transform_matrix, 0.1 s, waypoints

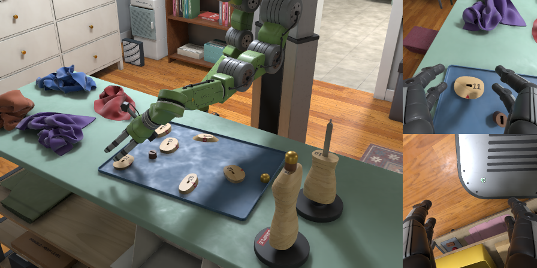R 179 -183 447, 0 0 -100, 0 100 0, 126, tips 18 -74 147, 18 74 147, -18 74 147, -18 -74 147. L 723 254 857, 43 -56 -70, -79 -62 1, 87, tips 18 51 147, 18 -51 147, -18 -50 147, -18 50 147. Base. Camera 1110 1413 1627, -43 -74 -52, -86 51 -1
right matrix: -1.000 0.000 -0.002 0.179 0.000 1.000 0.000 -0.183 0.002 0.000 -1.000 0.447; gripper: 0.126; thumb: 0.018 -0.074 0.147; index: 0.018 0.074 0.147; middle: -0.018 0.074 0.147; ring: -0.018 -0.074 0.147
left matrix: 0.439 -0.787 0.434 0.723 -0.550 -0.617 -0.562 0.254 0.710 0.008 -0.704 0.857; gripper: 0.087; thumb: 0.018 0.051 0.147; index: 0.018 -0.051 0.147; middle: -0.018 -0.050 0.147; ring: -0.018 0.050 0.147
base: 0.000 0.000 0.000

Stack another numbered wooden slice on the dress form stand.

right matrix: -1.000 0.000 -0.001 0.179 0.000 1.000 0.000 -0.183 0.001 0.000 -1.000 0.447
left matrix: 0.436 -0.788 0.435 0.728 -0.552 -0.616 -0.562 0.248 0.711 0.004 -0.704 0.847; thumb: 0.018 0.052 0.147; index: 0.018 -0.050 0.147
